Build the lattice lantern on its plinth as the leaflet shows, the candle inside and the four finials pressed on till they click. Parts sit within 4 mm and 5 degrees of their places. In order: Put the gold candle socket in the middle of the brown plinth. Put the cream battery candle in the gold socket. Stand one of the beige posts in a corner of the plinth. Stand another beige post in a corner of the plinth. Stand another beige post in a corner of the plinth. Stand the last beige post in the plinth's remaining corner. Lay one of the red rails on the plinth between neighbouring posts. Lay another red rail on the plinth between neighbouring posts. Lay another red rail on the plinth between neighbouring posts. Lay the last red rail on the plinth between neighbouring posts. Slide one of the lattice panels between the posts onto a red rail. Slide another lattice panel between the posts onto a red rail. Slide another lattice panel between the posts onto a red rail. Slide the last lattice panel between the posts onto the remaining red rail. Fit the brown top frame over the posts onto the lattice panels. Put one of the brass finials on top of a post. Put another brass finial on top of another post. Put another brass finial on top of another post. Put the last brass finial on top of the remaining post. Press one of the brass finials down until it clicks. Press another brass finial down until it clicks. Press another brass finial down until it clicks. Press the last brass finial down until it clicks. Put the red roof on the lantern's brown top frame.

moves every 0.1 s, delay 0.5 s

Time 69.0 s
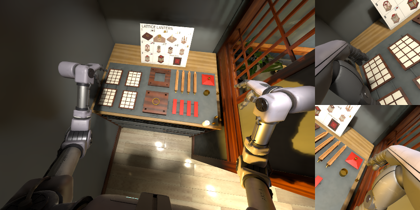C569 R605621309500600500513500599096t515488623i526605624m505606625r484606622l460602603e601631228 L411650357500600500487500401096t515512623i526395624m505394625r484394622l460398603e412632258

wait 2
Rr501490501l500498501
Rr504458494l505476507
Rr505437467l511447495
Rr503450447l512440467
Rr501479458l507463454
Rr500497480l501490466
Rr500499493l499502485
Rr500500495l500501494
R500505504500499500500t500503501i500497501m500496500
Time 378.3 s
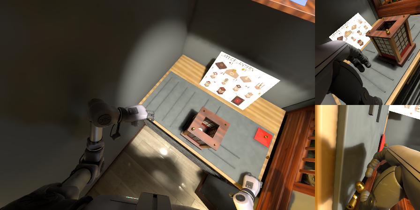C568 R657716200584551480522501597015t516525609i523566610m505543574r489540566l473538559e594620150 L481642286517598493409513460063t515493624i524414626m505414626r489460566l473462559e419652234

Rt500500499i500499499
R500500500500500499500t500502498i500497497m500500499r500500499l500500499
Rt501505498i500495497m500500497r500500497l500500497
hold
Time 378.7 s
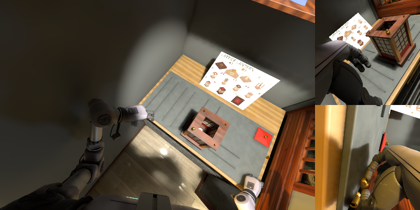C568 R660717200584551481522501598008t516527609i522558610m505543574r489540566l473538559e594621152 L481642286517598493409513460063t515493624i524414626m505414626r489460566l473462559e419652234

Rt501506499i500494498m500500497r500500497l500500498
R499498500t501504499i500496498m500500497r500500497l500500498
R498495501i500497498m500500497l500500498
R496488506501501500500m500500497r500501498l500501498
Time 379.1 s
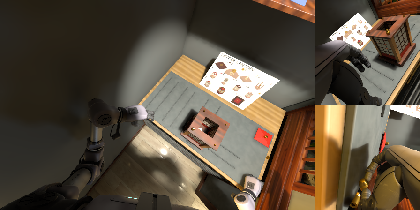C568 R660717200584550481522501598006t515528608i522555610m505543574r489540566l473538559e594621152 L481642286517598493409513460063t515493624i524414626m505414626r489460566l473462559e419652234

R492481512504503501500
R488476525509508503500l500501500
R486472538514512505500
R485470550518516508500i500496498
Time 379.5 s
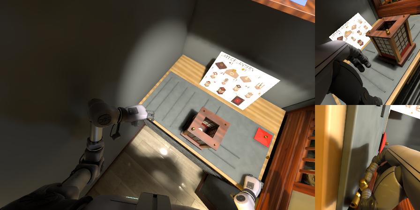C568 R659717200585550481522500598005t515529609i522555610m505543570r489540562l473538556e594621152 L481642286517598493409513460063t515493624i524414626m505414626r489460566l473462559e419652234

R485470556520518510500t501505498i500495498r500500499l500500499
R484470557518517513500m500501499r500501498
R483471555515514515500t501506498m500501498r500501498l500501498
R482470555512511516500t501504499i500496498
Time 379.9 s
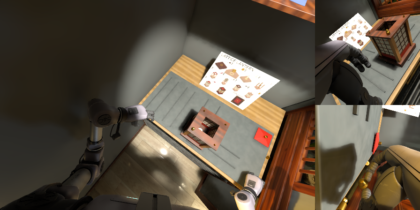C568 R656709205582553480527494596005t515529609i522555610m505543567r488541560l473539554e595618149 L481642286517598493409513460063t515493624i524414626m505414626r489460566l473462559e419652234

R481469555510508517500t501503499i500497498l500500501
R478469554508504518500m500500501r500499501
R477469550506501518500m500500502r500499502
R475469549504498518500
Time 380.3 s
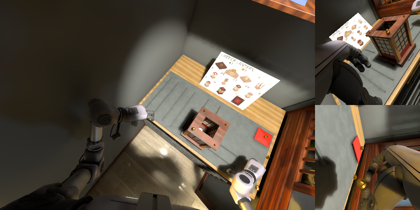C568 R649697229566572478553476581005t515529609i522555610m505544567r488541559l473539554e596621153 L481642286517598493409513460063t515493624i524414626m505414626r489460566l473462559e419652234

R474468549504495517500
R471467549504492517500
R469467546504490517500t501505498i500496498
R467468544504488517500m500500499r500500499
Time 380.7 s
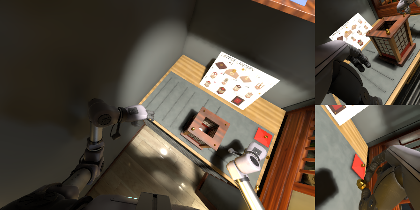C568 R639684253542589484568480570006t515529609i522555610m505544565r488542558l473539554e601626164 L481642286517598493409513460063t515493624i524414626m505414626r489460566l473462559e419652234

R465470542505486517500t501506498l500500499
R460474540505485519500i499495497m500500498r500501498l500500498
R456479536505484521500t501507497m500500497r500501498l500501498
R452486530505484523500i500494497r500501498l500501498
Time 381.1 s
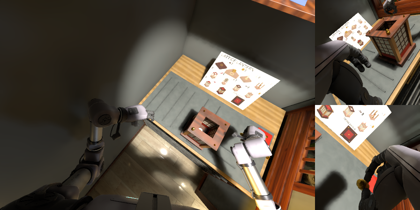C568 R628672272521597491568492573006t515529609i522555610m505544567r488541560l473539554e606629178 L481642286517598493409513460063t515493624i524414626m505414626r489460566l473462559e419652234

R452492523504485523500r500501498
R454498517503487522500
R459501512502490520500
R466504508501492517500
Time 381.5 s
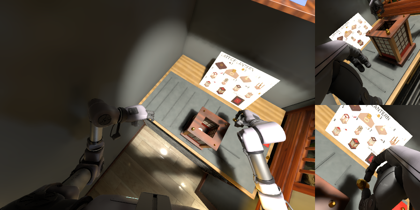C568 R609658294492600499550504586005t515529609i522555610m505544566r488541559l473539553e607633194 L481642286517598493409513460063t515493624i524414626m505414626r489460566l473462559e419652234

R472506505500493515500
R477507503500495513500
R482507502500497510500
R489508501499498506500t502506498i500495497m500501499
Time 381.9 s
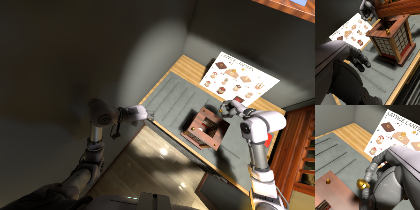C568 R587653305460592499526512596005t515529609i522555610m505544564r488543556l472540551e602637205 L481642286517598493409513460063t515493624i524414626m505414626r489460566l473462559e419652234

R494508501499499504500t502504498i500496498m500501500r500500501
R498506500t502503498i500497498m500500502r500499502l500499502
R500505499m500499503r500499503
Rm500499503r500499503l500499502
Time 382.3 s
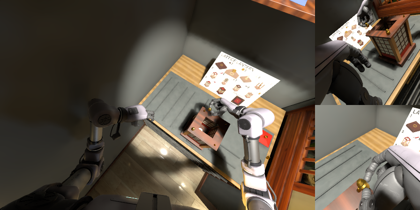C568 R573654307441580495512515598005t515529609i522555610m505544564r488543556l472540551e597641208 L481642286517598493409513460063t515493624i524414626m505414626r489460566l473462559e419652234

Rt501504499m500499502r500499502l500499502
hold
hold
R500501501500499503500
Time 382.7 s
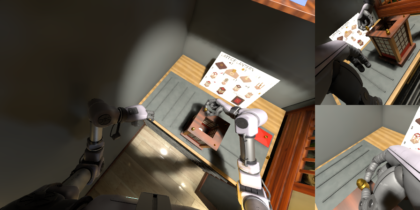C568 R569657307436576493509517598006t516529609i522555610m505545564r488543557l472540552e594643208 L481642286517598493409513460063t515493624i524414626m505414626r489460566l473462559e419652234

R500501501500498508500
R502501501500498513500
R503502502500497516500
R502502503499494516500i500496498
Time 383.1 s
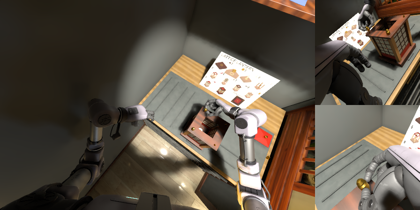C568 R569658307436576493509517598005t516529608i522555610m505544567r488541560l473539554e594643208 L481642286517598493409513460063t515493624i524414626m505414626r489460566l473462559e419652234

R502501503499492513500t501505498r500500499l500501499
R501499502500492508500t501506498i500495498m500501499
R500499501501493503500m500501498r500501498l500501498
Rm500501498r500501498l500501498
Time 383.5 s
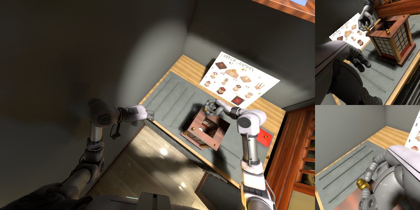C568 R569658308428568491504518598005t516529609i522555610m505544567r488541560l473538555e598640208 L481642286517598493409513460063t515493624i524414626m505414626r489460566l473462559e419652234

R500499501500498500500t501504498i500497498m500500499l500500499
Rt501503498m500499501r500500501l500499501
R500500500m500499502r500499502
hold
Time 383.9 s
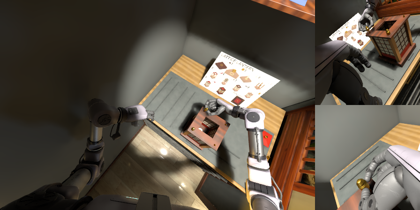C568 R569658308417553482491518598005t516529609i522555610m505544567r488541559l473539554e601638212 L481642286517598493409513460063t515493624i524414626m505414626r489460566l473462559e419652234

R500501499
R500502500499500500500
R500503500
R500504500499500499500
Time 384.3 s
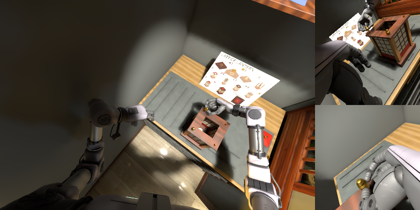C568 R569657308418553479486518597005t515529609i522555610m505544565r488542558l472539553e601638214 L481642286517598493409513460063t515493624i524414626m505414626r489460566l473462559e419652234

R501505499
R501505500
R500505500
R500505500
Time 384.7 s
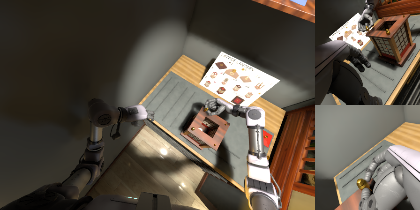C568 R569658308418553478486518597005t515529608i522555610m505544567r488541559l473539554e601638214 L481642286517598493409513460063t515493624i524414626m505414626r489460566l473462559e419652234

R500505500
R500504500
hold
hold
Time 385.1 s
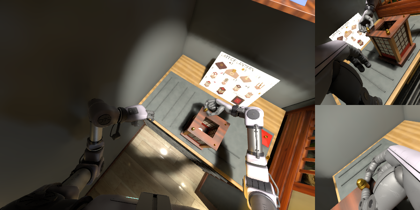C568 R570660308418553478486519597005t515529608i522555610m505544567r488541559l473539554e600638214 L481642286517598493409513460063t515493624i524414626m505414626r489460566l473462559e419652234

hold
R500499500t501502499i500498499l500500501
Rt500499500i500499500l500500501
R500499500i500501500l500500499
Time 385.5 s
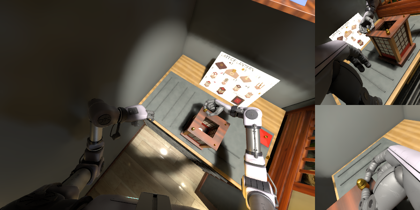C568 R570662308418553478486519597005t515529608i522555610m505544567r488541559l473539554e599639214 L481642286517598493409513460063t515493624i524414626m505414626r489460566l473462559e419652234

R500499500t500499500l500500499
R501499500t500499500i500502500
R502497501t500498500i500502500
R507490502t500495500i500506500m500500501r500500501l500500501
R511483503t500494500i501511500m500500504r500499503l500499503
R512482503t500493500i501512500m500500505r500499505l500499504
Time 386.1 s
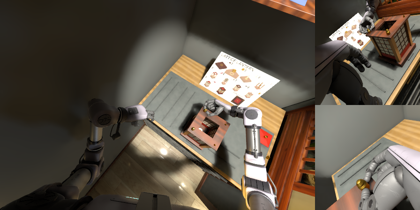C568 R569662308418553478486519597006t515528608i522555610m505544567r488541559l473539554e599639214 L481642286517598493409513460063t515493624i524414626m505414626r489460566l473462559e419652234

R509485503t500496500m500500505r500499505l500499504
R505492501t500499500l500500503
Rt500502500m500500502
R500500500t500503500r500500501l500500501
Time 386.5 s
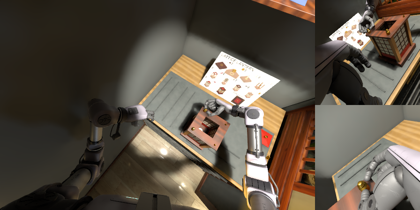C568 R571660308418553478486519597010t515526608i522558610m505544567r488541560l473539553e601638215 L481642286517598493409513460063t515493624i524414626m505414626r489460566l473462559e419652234

Rm500500501
hold
Rt500498504i500504505
Rt500490512i501514513
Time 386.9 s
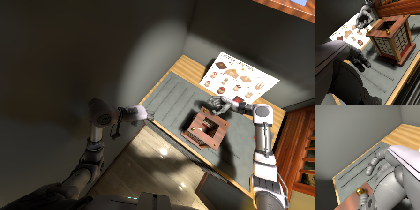C568 R575654309418553478486519597022t515519608i523570610m505544573r489540565l473538558e605634216 L481642286517598493409513460063t515493624i524414626m505414626r489460566l473462559e419652234

Rt500476515i502526514
Rt500471510i502525508
Rt500477502i502518501
Rt500488499
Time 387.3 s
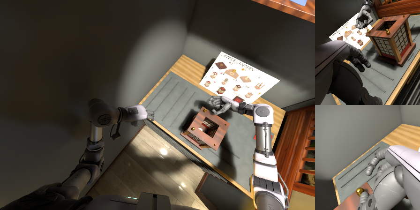C568 R575654309418553478486519597020t515522608i523570610m505544574r489540566l473538559e605634216 L481642286517598493409513460063t515493624i524414626m505414626r489460566l473462559e419652234

hold
hold
hold
R506499500503498496500t500502500i499495501
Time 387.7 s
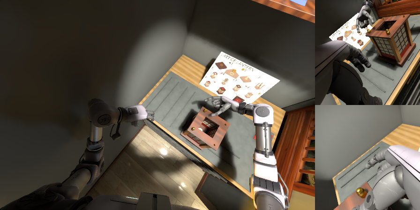C568 R575654309418553478486519597055t515500624i525597625m505544574r489540566l473538559e605634216 L481642286517598493409513460063t515493624i524414626m505414626r489460566l473462559e419652234

R513499500507495491500t500505501i499491501
R522498501513491483500t500508501i499489501
R529498500517487477500t500509501i499490500
R534499498519483473500t500510501i499490500
R534504495518481473500t500510500i499490500
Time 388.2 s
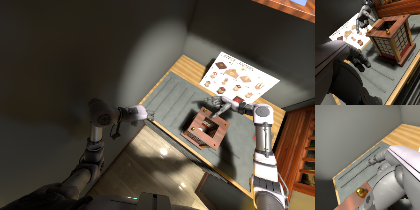C568 R575654309419554478486519597071t515488623i526604625m505544574r489540566l473538559e605634216 L481642286517598493409513460063t515493624i524414626m505414626r489460566l473462559e419652234

R533512490516478474500t500511500i499489500
R531521483513476475500t500511500i499489500
R531530474507476478500t500511500i499490500
R532535466501478481500t500510500i500495500
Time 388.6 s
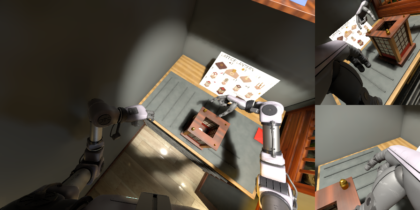C568 R587654310441578481474504596055t515497624i524591626m505544574r489540566l473538559e609631216 L481642286517598493409513460063t515493624i524414626m505414626r489460566l473462559e419652234

R533536460495482485500t500504500i500499500
R533534455491484487500i499494499m500500499r500500499
R531531452490483489500t500498500i500498500m500500501r500501500
R531529448489480490500t500502500m500500501r500500501
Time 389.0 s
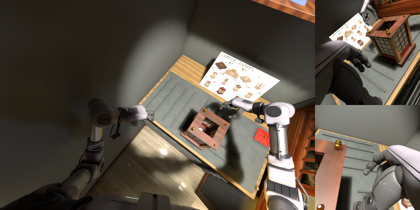C568 R602661304481597488443499582035t515511625i523577626m505544574r489540566l473538559e612627214 L481642286517598493409513460063t515493624i524414626m505414626r489460566l473462559e419652234

R528526447488477492500i500501500m500500501r500500501
R526525445488475493500t501507499i500495499m500500498r500500499l500500499
R525525442488472496500t500503500i500501500m500500499r500500499l500500501
R524524442489471499500l500500501
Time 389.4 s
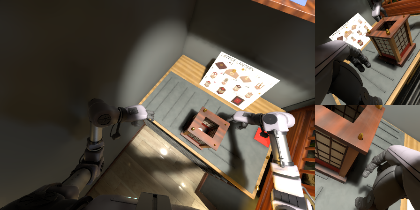C568 R616675288505598480426517565026t515517625i523573626m505544574r489540566l473538559e615625206 L481642286517598493409513460063t515493624i524414626m505414626r489460566l473462559e419652234

R524523442489472501500m500500501r500500501
R524522441489472503500
R524521440489471505500
R523520440489472506500
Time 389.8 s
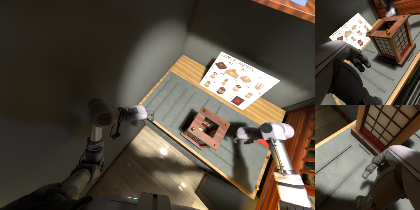C568 R632688261529591469411537527021t515521624i522569625m505544574r489540566l473538559e617623198 L481642286517598493409513460063t515493624i524414626m505414626r489460566l473462559e419652234

R523520438489471507500
R523519440491472509500
R522519444492475509500
R520518452493479508500
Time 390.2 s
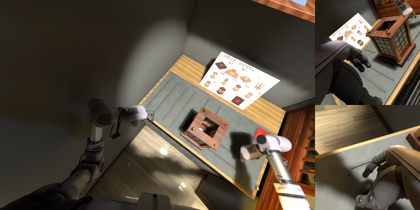C568 R643698235539587470408535481022t515520625i523572626m505544574r489540566l473538560e616621190 L481642286517598493409513460063t515493624i524414626m505414626r489460566l473462559e419652234

R513515468495486506500
R508511482497492503500
R503507493
hold
